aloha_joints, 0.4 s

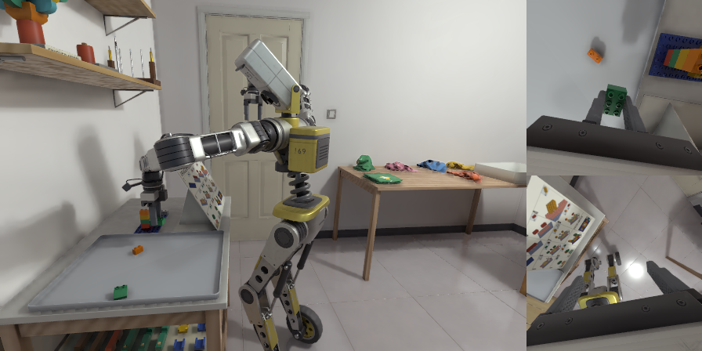R joints 148 46 -111 104 -48 103 -125, 345 -205 466, 0 0 -100, 0 -100 0, 110. L joints 54 85 -71 109 -98 75 60, 348 417 107, 0 -1 -100, 58 -82 0, 30. Torso joints 421. Base. Camera -447 936 503, 52 -82 -25, -84 -54 1
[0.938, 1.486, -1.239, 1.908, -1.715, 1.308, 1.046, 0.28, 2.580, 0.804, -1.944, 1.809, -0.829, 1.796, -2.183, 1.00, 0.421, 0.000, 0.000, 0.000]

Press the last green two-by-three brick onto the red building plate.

[1.169, 1.259, -1.297, 1.679, -1.697, 1.473, 0.456, 0.00, 2.580, 0.803, -1.944, 1.808, -0.828, 1.797, -2.184, 1.00, 0.421, 0.000, 0.000, 0.000]
